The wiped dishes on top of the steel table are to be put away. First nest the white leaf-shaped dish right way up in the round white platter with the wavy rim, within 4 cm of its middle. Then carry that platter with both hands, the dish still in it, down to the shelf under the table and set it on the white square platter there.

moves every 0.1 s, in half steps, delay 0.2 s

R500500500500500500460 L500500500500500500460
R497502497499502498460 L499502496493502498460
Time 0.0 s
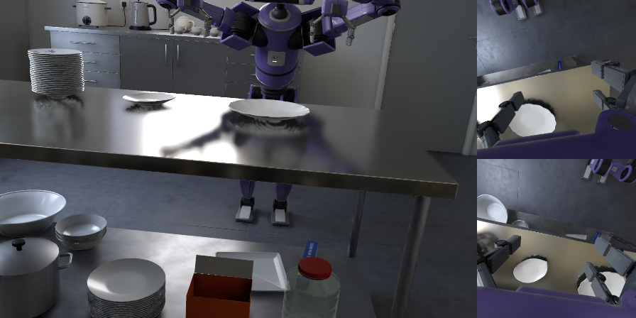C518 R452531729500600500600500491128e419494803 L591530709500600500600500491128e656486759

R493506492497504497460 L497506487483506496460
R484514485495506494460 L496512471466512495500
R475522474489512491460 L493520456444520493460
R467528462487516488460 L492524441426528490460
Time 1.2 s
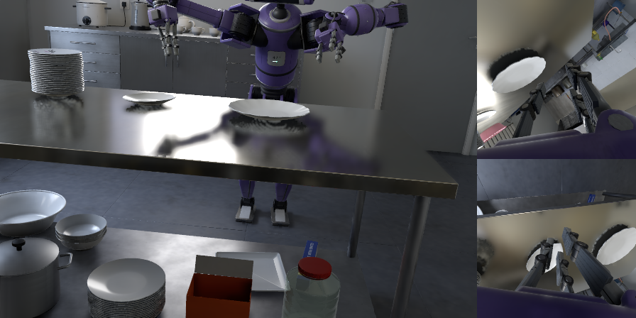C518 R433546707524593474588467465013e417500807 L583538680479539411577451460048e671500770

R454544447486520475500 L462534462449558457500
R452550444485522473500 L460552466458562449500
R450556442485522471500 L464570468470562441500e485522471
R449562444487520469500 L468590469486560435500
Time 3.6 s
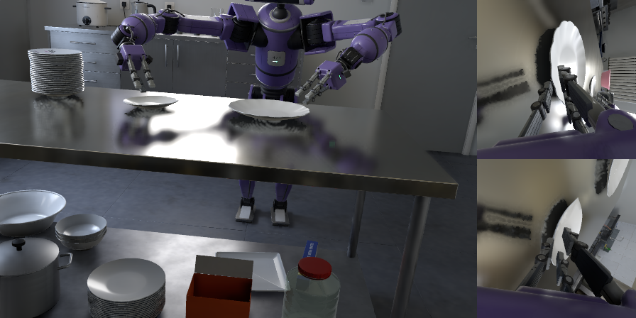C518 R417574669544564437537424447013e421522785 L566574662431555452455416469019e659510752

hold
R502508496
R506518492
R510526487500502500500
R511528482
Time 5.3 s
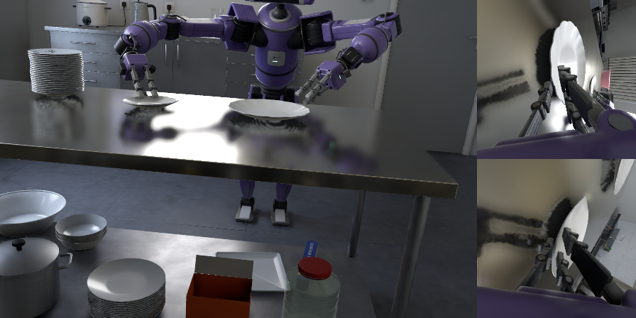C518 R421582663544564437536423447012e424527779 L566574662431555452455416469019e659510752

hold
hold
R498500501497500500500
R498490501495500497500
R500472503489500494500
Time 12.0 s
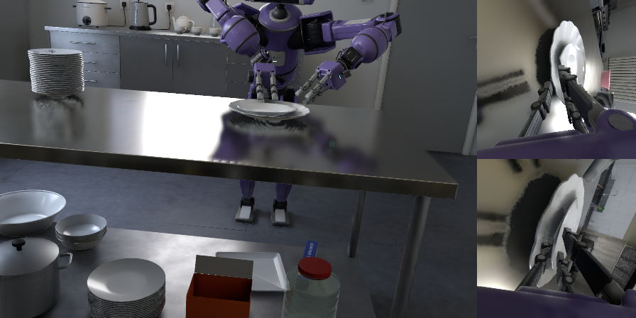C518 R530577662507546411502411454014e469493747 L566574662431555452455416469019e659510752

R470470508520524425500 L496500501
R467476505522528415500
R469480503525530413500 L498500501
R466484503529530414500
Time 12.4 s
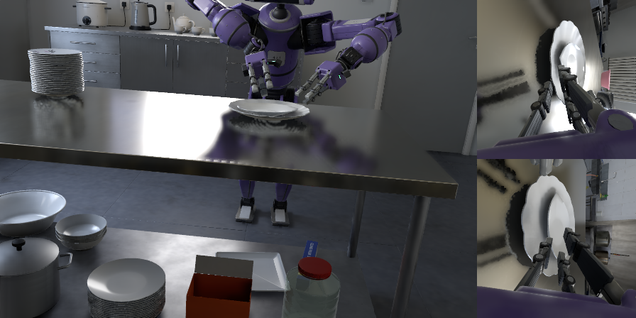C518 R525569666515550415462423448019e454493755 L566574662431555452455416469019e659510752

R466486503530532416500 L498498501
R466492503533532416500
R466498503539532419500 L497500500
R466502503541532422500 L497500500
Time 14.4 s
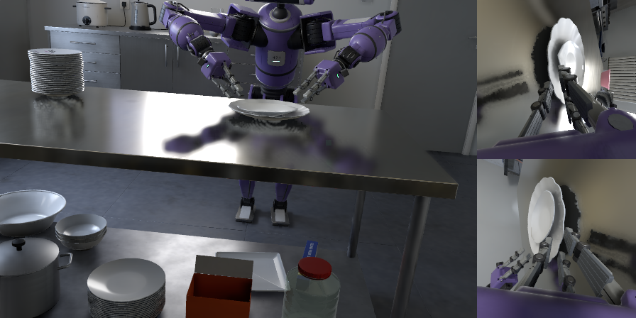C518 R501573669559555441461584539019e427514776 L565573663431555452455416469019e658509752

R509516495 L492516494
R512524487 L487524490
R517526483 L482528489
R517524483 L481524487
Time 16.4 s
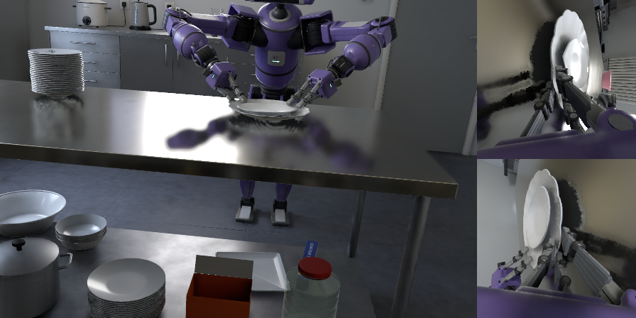C518 R507581663559554440463584539006e431520769 L558581658431554452456416469011e653515746

R500490503e498502504 L500490500e497488500
R501478502e495510510 L500476500e496478501
R500462500e496508511 L499462498e494462502
R500452500e499498511 L500456500e490448501
R500442497495500504500e501488510 L500450500495500494500e489438502
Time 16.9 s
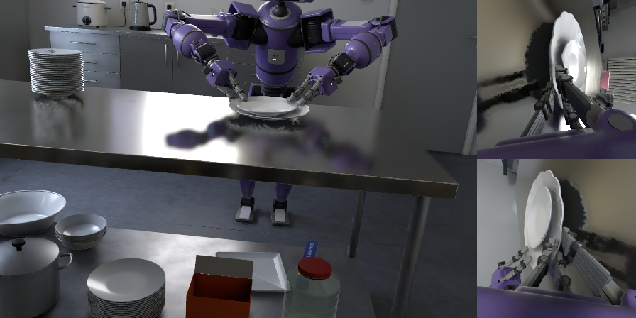C518 R507578663560554441463584540007e430522770 L558578658430553453457416468010e653514747

R502434496e502486509 L499442498e489432502
R502436499e502484509 L500446497e489436502
R502442499e504480507 L502452499e489442502
R502450499e504478505 L502460499e490446501
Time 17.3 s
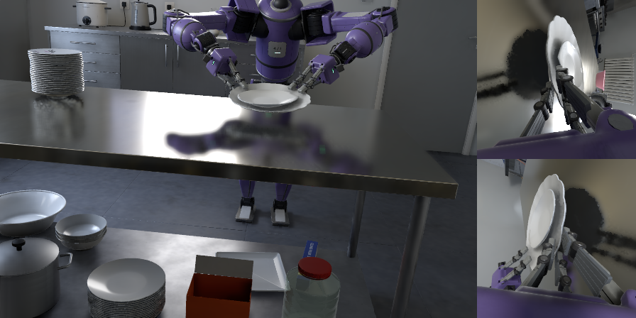C518 R507567663560554441464584540007e430522773 L558566658430553452458415468011e653505748

R502454499e504480505 L502462499e490448501
R501458502e504480505 L500464500e489450499
R501458502e504480505 L500462500e490450501
R501460502e504480505 L500464500e489452499
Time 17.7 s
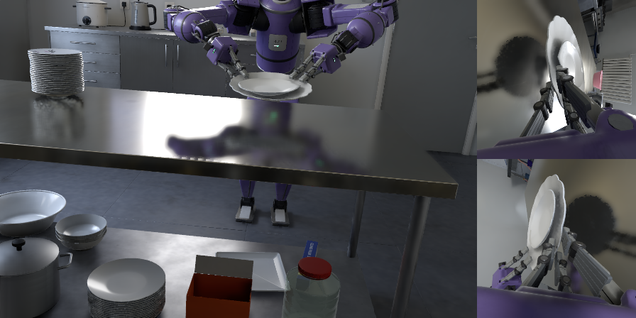C518 R507558663560554441463584540007e431518774 L558558658429553453458415468012e652496749

R501460502e505480503 L500464500e490452501
R501456502e505478503 L499460498e490450501
R501458502e505478503 L500462500e490450501
R501462502e507480502 L500466500e490454501
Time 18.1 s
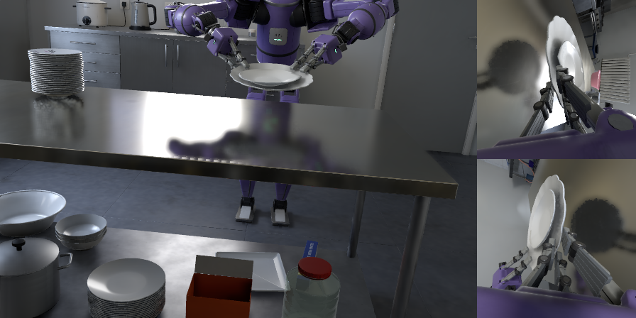C518 R507549663560554441464584540007e432515775 L558549658430553452458415468012e652489750

R501462502e508480503 L500466500e490454501
R501456502e508476503 L502460499e490448501
R501456502e510478505 L500462500e490450501
R501460502e512482505 L500464500e489452502
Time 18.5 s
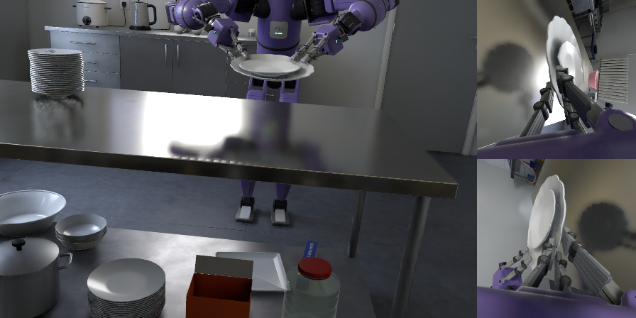C518 R507541663560554441464584540007e434511776 L558541658429553452458415468012e651482750

R501466502e515484505 L500468500e489454502
R501476502e517486507 L500478500e487460500
Re515502505
R503498503 L501502502
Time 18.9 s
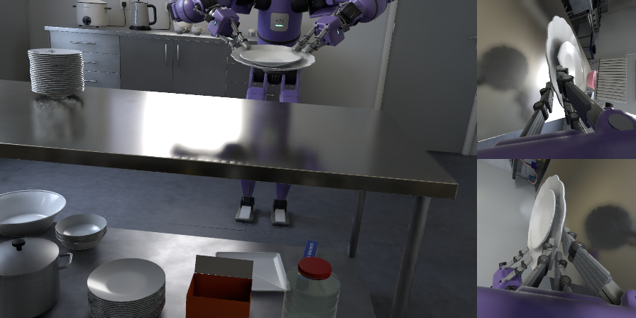C518 R507533663560554440464584540007e437507777 L558533658430553453458415468012e650474751

hold
R501494502 L500494500496502493500
L500492500
hold
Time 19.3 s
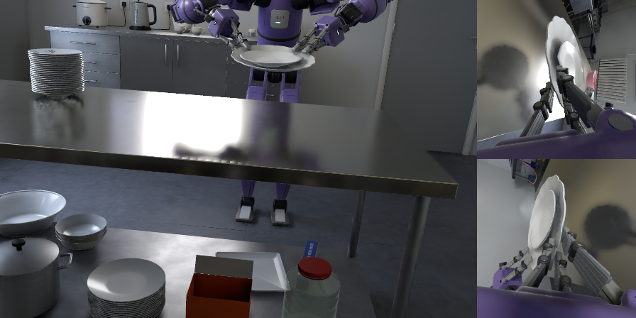C518 R507534663560554441464584540006e439508778 L558534658430553453458415468012e650474752

R501496504 L500498503
R500500513 L501502510
R502504527 L501508526
R504512547497498505500 L502514546495500494500
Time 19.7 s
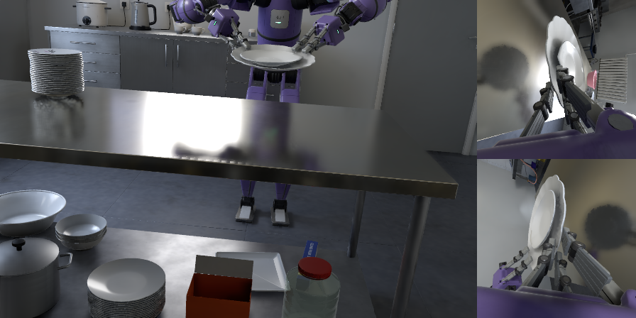C518 R507534663560554440464584540006e438508778 L558534659430553453458415468012e649473752

R505520564494498505500 L504522563493500495500
R507528579 L507528576492502494500
R508532586494498505500 L508534583
R506534587494496505500 L508534586493502495500
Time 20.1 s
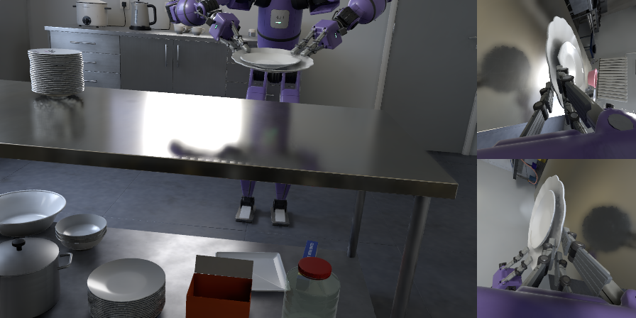C518 R508538674559553439464585538006e433509785 L559538669430552451458415469012e654471755

R506534587494496505500 L506536587493504495500
R508534588 L506536587493504495500
R508534588494496505500 L506534587495504494500
R509536587e481516564 L508534586493504492500e502484506
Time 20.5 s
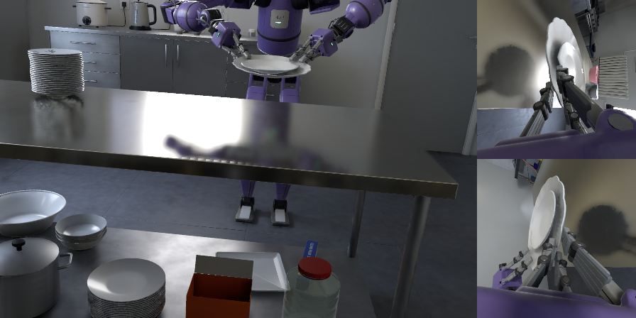C518 R509545691559551437464586536006e425511799 L560545686430550449459414471012e658466759

R508536586494496505500 L506534584492504494500e504494505
R508536586494496505500 L508538586e503506503
R509536587494496505500 L506538587495504497500e511516506
R508534588494496505500 L508536586493504495500e520530514
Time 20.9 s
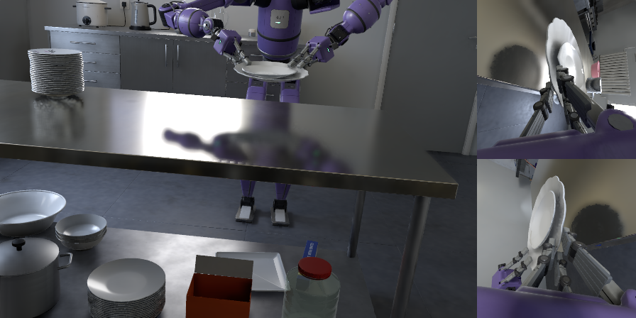C518 R510554712558549435463587533007e420515814 L561554707431549447458413475012e660464762

R508536588495496504500 L506536587493504495500
R508536586494496505500 L508536586493504495500
R508538586494496505500 L506538587493504495500
R506536587494496505500e509518584 L505536585493504495500e512548511
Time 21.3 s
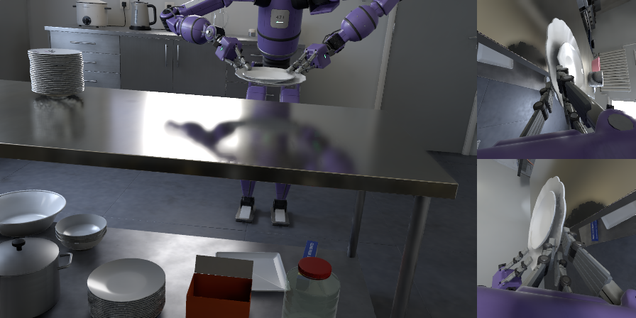C518 R512562731558548434463588531007e420521832 L563562726430547446459412477013e664471764

R506536587495496504500e513516586 L505538585
R509536587495496504500e515510585 L508538586495504494500
R509538584494496505500e517502581 L508538583493504495500
R508544583e518498577 L507544581
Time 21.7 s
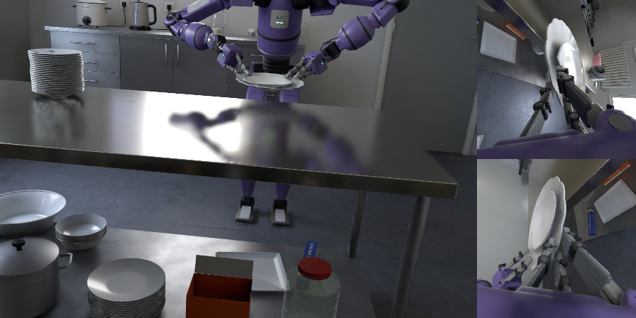C518 R513570750558546433463588528007e422526852 L564570745430545444459411479013e667482767

R507548576 L506548574e504564520
R505556561 L504556560e505568525
R505566543 L503566540496506493500
R501578523 L499578520
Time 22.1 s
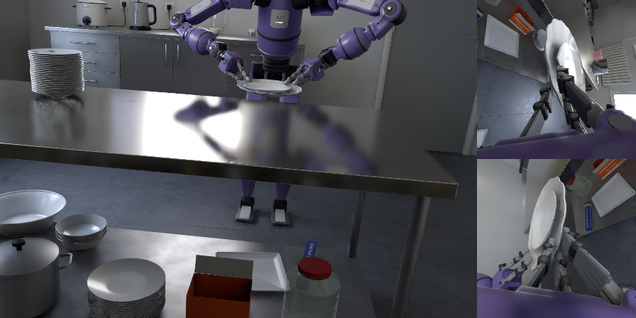C518 R514580767558545432463589527007e427527869 L566580762430544444459411481013e667496770

R497582503 L496582501
R496580483 L494580484e464548489
R494574468497496505500 L493574467e463536482
R491566450 L489566451e463526479
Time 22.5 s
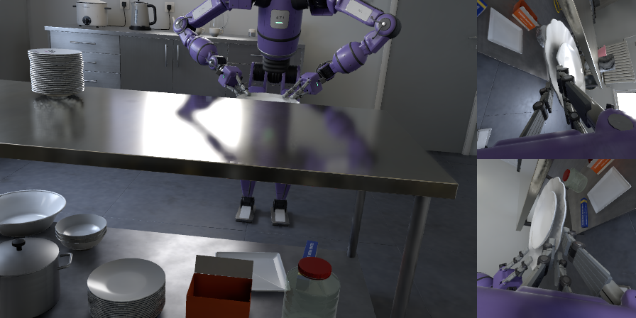C518 R514597770558545432463589527007e431532872 L565598765430544444459411482013e664511772

R490558440 L487558440e465518478
R489546438 L488546437e468512478
R493538448 L490538448499504493500e472510479
R496524464 L493524464e478506484
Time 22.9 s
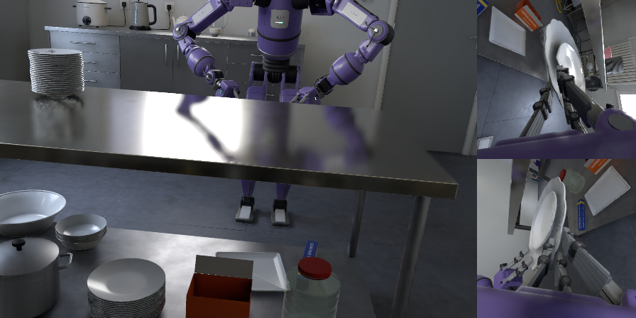C518 R512612759558544432464589527006e432539859 L563612754430544444459411482013e657519769

R497512479 L495512478e487500490
L498504491e493498492
Le498496494
R501498502 L500498500
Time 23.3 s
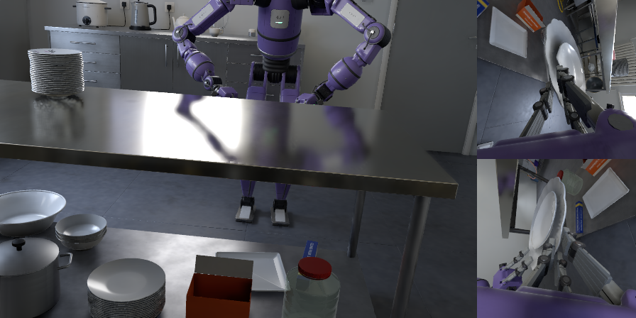C518 R511617751558545432463589527007e433542850 L562617747430545444458411481013e653521767

hold
hold
R501502502 L498502501e505504503
R501510504 L500510503e515516514
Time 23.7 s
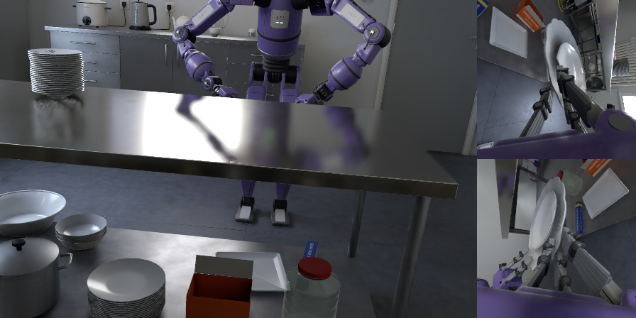C518 R511617751558545432463589527007e433542850 L562617747430545444458411481013e653521767

R501518504498496504500e497516497 L501518504e521526519
R501522502e496522498 L500522503e521532519
R501528502e496528498 L500528503e519538516
R501532502e497534500 L500532500498504494500e517542514
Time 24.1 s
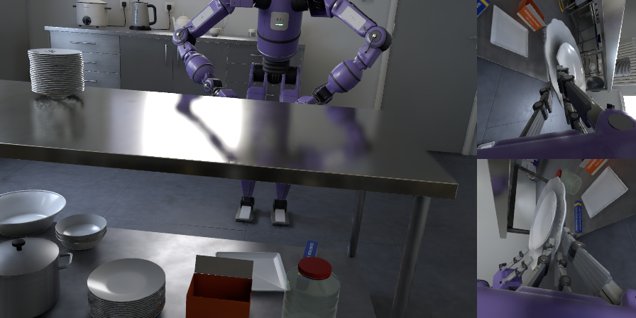C518 R511621752558545432463589528007e433544850 L562621747430545445458411481013e655525770

R501536502e498538501 L500538500e516548515
R501542502e500542500 L500544500e514552517
R502548499e502544496 L500548500e510556518
R502542499e499540496 L500542500e508550512
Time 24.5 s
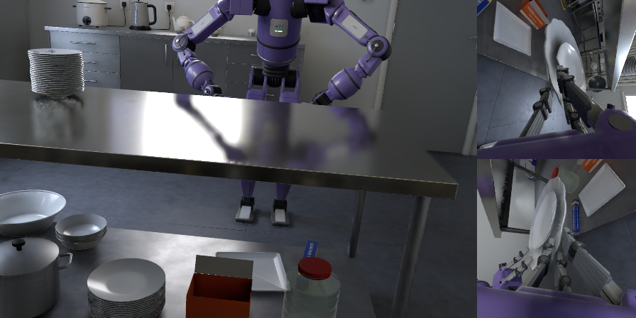C518 R511629752558545432463589528007e433552850 L562630747430546445458412480014e659536774

R500536500498496507500e499536498 L499538498e508544509
R500534500e497536500 L499536498e507542508
R500534500e499536498 L500536500e507542505
R502536499e497536497 L500536500e505542506
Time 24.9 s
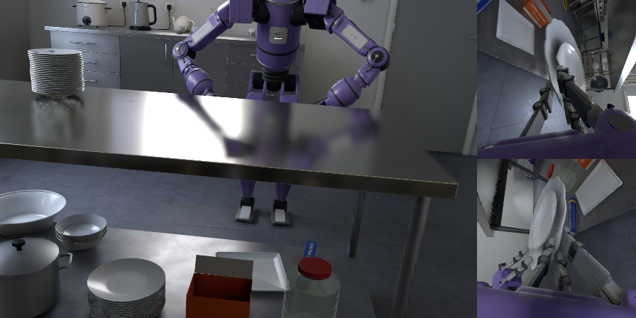C518 R511638752558546433463589528007e434562850 L562638747430546445458411480014e662547778

R502536499e499536496 L500538500e505542506
R500536500e499536498 L500536500e504540505
R501536502e499536498 L500538500e504542505
R501536502e497536497 L500538500e504542505
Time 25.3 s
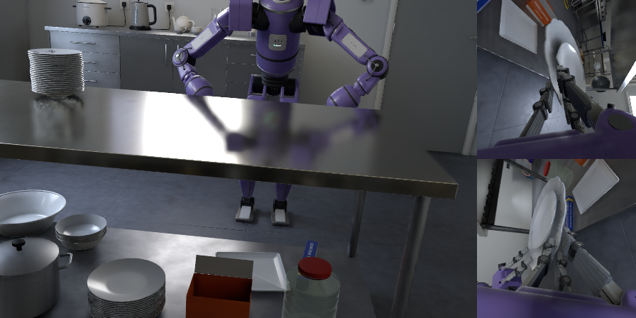C518 R511648752558546433463588528007e434570849 L562648747430545445458411481014e663557780

R502538499e499538496 L500540500e504544505
R502536499e497538497 L499538498e504542505
R500536500e499536498 L498538501e504542502
R501538502e499538498 L498540501e503544503
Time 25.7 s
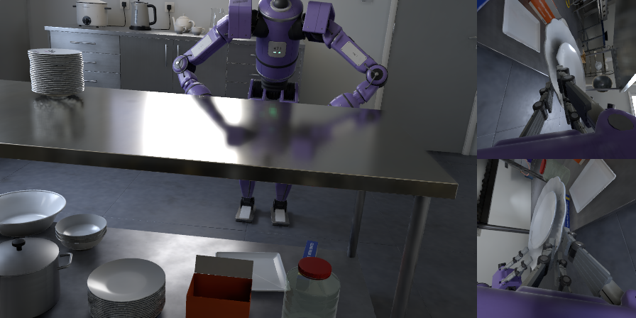C518 R511657752558546433463588528007e434579849 L562657747430546445458411480014e664567782

R500540500e499538498 L500540500e503544503
R502538499e499538498 L500538500e504542502
R500536500e497536497 L500538500e504542502
R500536500e496536498 L498538501e504542502
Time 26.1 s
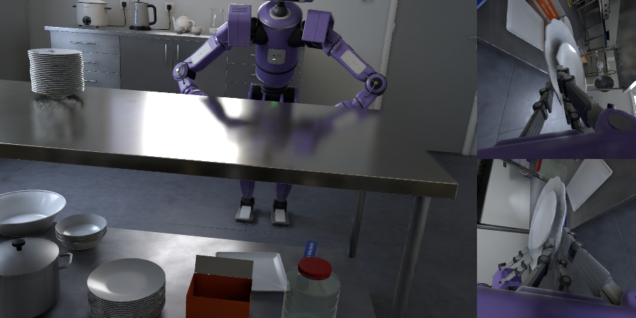C518 R511666752558546433463588528007e435588849 L562666747430546445458412481014e665578784

R500538500e497538497 L500540500e504544502
R502538499e499540498 L500540500e504544502
R501538502e499540498 L500540500e504544502
R501540502e499540498 L498540501e504546502
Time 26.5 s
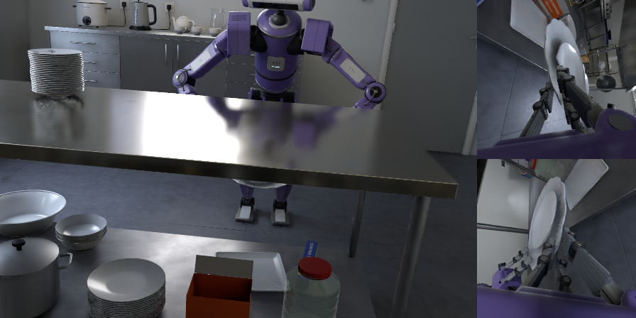C518 R511675752558546433463588528007e435597849 L562675747430546445458412480014e666587785

R500538500e497540497 L500540500e504544499
R502538499e497540497 L500540500e504546499
R500540500e497540497 L500542500e504546502
R501538502e496538498 L498538501e506544500
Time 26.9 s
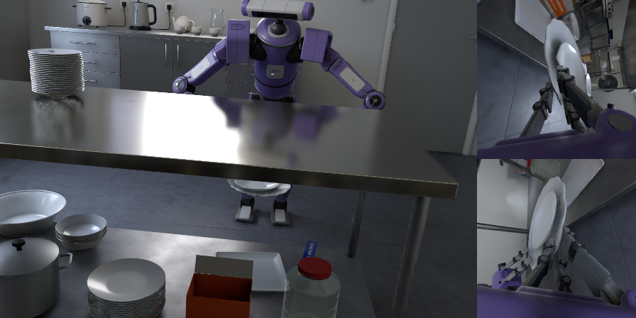C518 R511684752558546433463588528007e435606849 L562685747430545445458411481014e667598786

R500536500e497538500 L500536500e506544500
R500536500e497540500 L500538500e506544500
R500538500e497540497 L499540498e504548502
R500538500e496540498 L500538500e506546500
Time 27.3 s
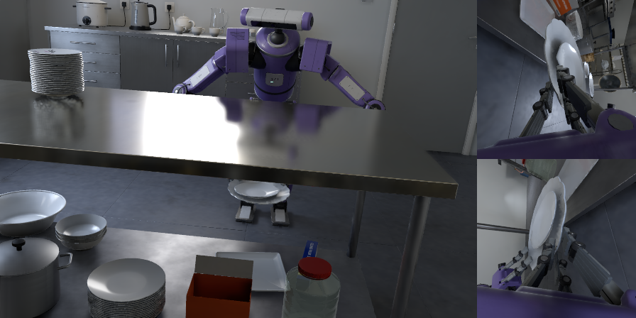C518 R511692752558546433463588528007e434615849 L562692747430546445457412481014e668608787

R502538499e497542497 L500540500e504548502
R502540499e497540497 L500542500e504548505
R500536500e497538497 L499538498e503546503
R500534500e497536500 L500536500e504544505
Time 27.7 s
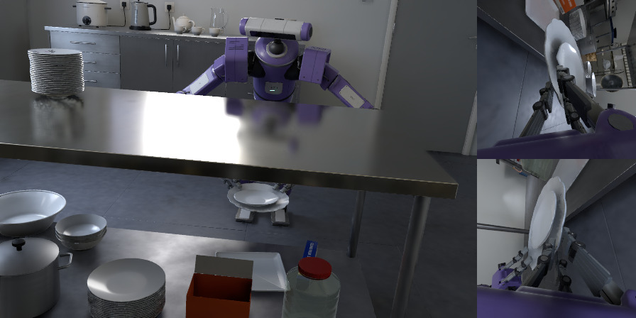C518 R511702752558546433463588528007e434624849 L562702747430546445457412481014e669619788

R500536500495496504500e499538498 L500538500496502495500e504544507
R500534500e497536497 L500536500e502544509
R500530500e496532498 L500532500e504540507
R500524500e494528500 L500524500e505534506
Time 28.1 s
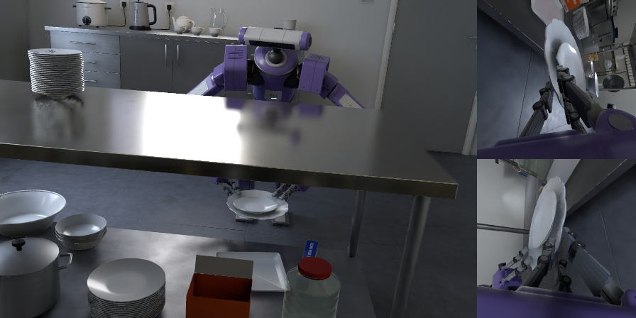C518 R511711752559545433463589527007e434633849 L562711747430545445458411481014e670629790

R501518502e496518498 L500518500e503526510
R501510502e499512498 L500512500e499518517
R501504502e500506497 L498508501e497512515
Re499502496 L498504501496502495500
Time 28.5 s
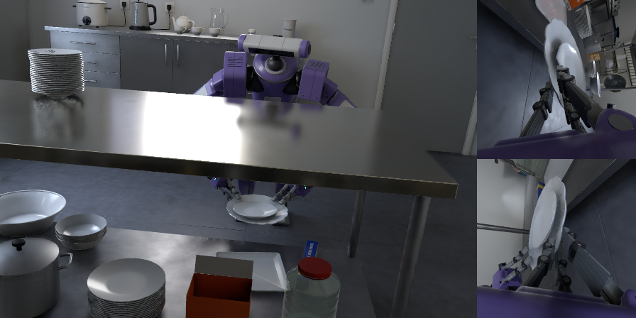C518 R511716751559545433463589527007e434640849 L562716747430546445457412481014e671637793

hold
L500500500
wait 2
R499500490 L499502490
R499502477 L496502477
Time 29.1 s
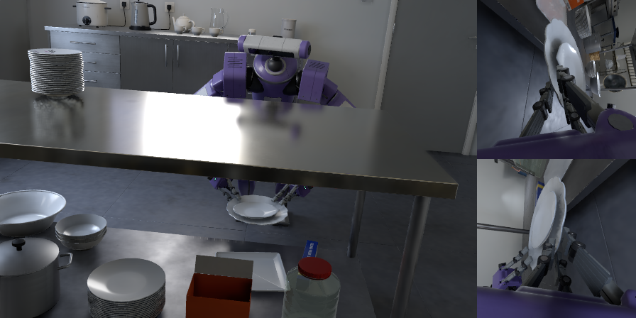C518 R511717752558545433463589527007e434641850 L562717747430545445458411481014e671638796

R496502459 L495504457
R494504441 L492506441
R493506424 L490508424
R491506416 L489508414e478510447
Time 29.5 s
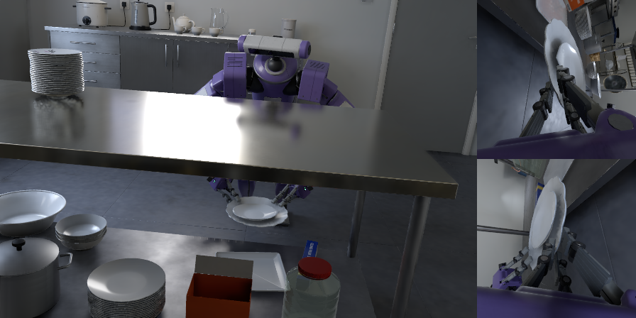C518 R510717748559545433463589527007e434642845 L562717743430545445458411481014e670639793

R491504410 L488508410e476508441
R491506410 L490508408e474508443
R491506410 L488508410e471508445
R491506410 L488508410e470510447
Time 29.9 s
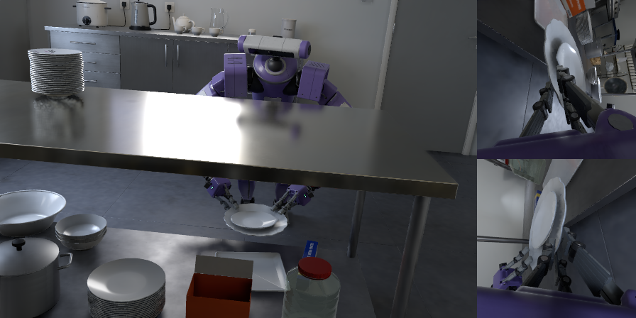C518 R508719729559545433464589528007e432645828 L560719724430545445458411481014e666642785

R491504410 L490506408e467512449
R491504410 L491508410e463516458
R491504410 L488506410e457528471
R491506410 L488508410e444540485
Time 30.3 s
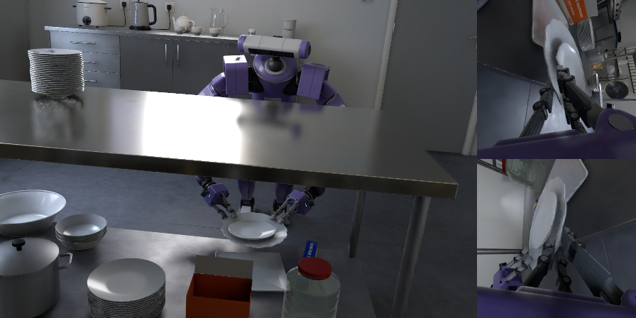C518 R506721709559545433464589527007e432647810 L558721704430545445458411481014e659647778

R490506408 L487508408e436540481
R489504407 L487512403e426540472
R492508412497500508500 L490516406e432524455
R493508419 L491516416e439512447
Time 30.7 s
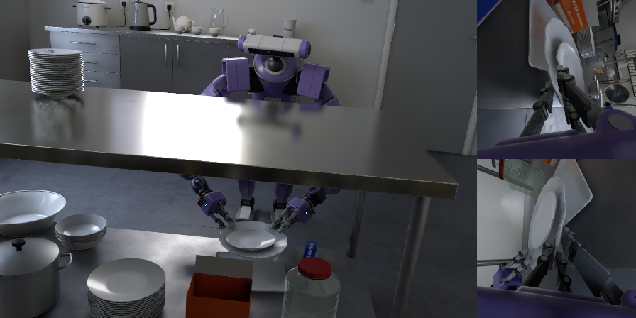C518 R504723689560545433463589527007e436646792 L555723685430545445458411482013e647656777

R493512427 L492518423e440508449
R495516436 L492520433e441504453
R497520450 L494522447e448502461
R497518463 L494520460e455498470
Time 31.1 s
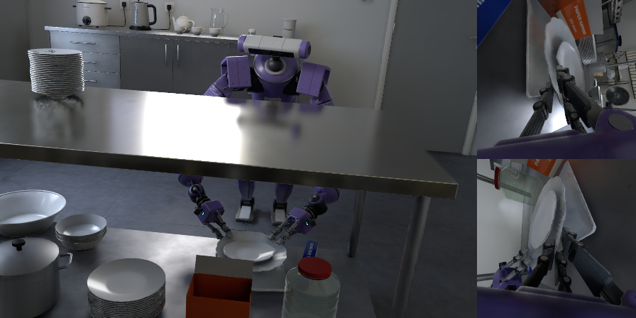C518 R502726672559545433463589527007e444647776 L554726667429544446458411482013e631662769

R498512476 L496516474e469498476
R500506484 L496508483e481498484
R499502493 L498504491e493498492
Le502498496
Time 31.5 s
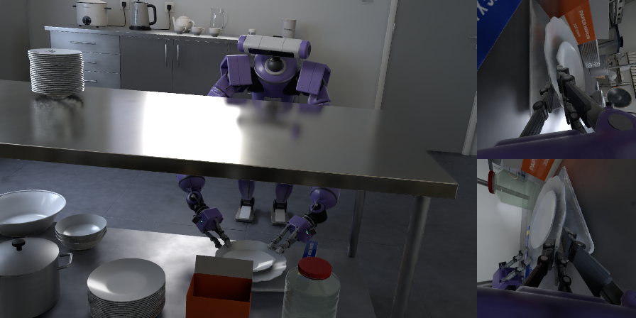C518 R501730663559545433462589527007e453649768 L553730658429545446458411482013e620662762

L497498497
hold
hold
R502502499 L499502496
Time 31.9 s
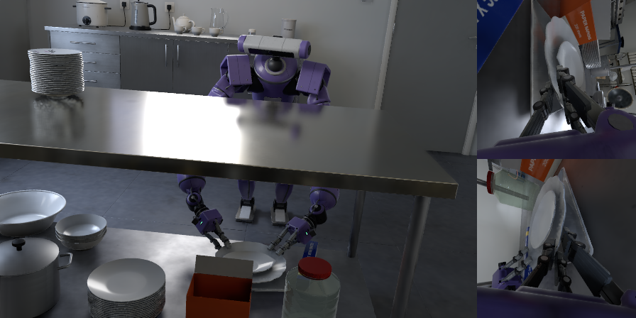C518 R501731662559545433462589527007e454649768 L553731658429545445458411481013e619662761

R503506497 L500508494
R503508497 L500510494
R502508499 L497508497
R500506500498498504500 L499508498498500494500
